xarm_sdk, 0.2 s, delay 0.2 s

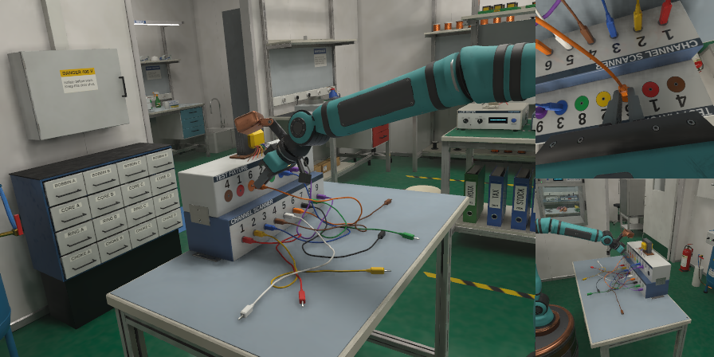R 757 34 173, 73 10 -68, -13 99 0, 12. Camera -41 804 481, 68 -68 -26, -72 -69 -9
arm.set_servo_cartesian([757.0, 34.2, 172.8, 180.0, 47.3, -172.4])
arm.set_gripper_position(90)

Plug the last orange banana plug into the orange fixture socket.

arm.set_servo_cartesian([774.9, 36.2, 173.1, 180.0, 47.4, -172.5])
arm.set_gripper_position(0)
